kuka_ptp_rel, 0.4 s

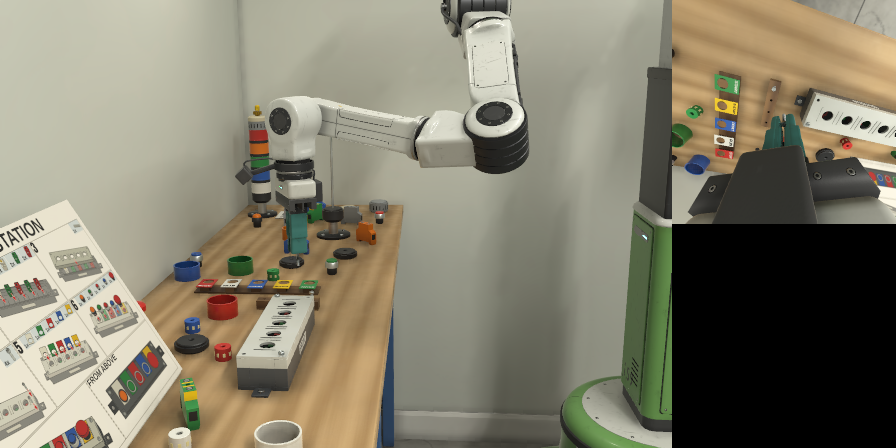R joints -99 56 104 124 126 98 -52, 654 244 128, 0 0 -100, -43 90 0, 8. Torso joints 540. Base. Camera 435 1451 459, 12 -97 -23, -99 -12 -3

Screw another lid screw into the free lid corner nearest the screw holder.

PTP_REL {A1 -1.73, A2 0.25, A3 -0.84, A4 -0.44, A5 -0.55, A6 0.16, A7 -37.44}
GRIP(0.0)
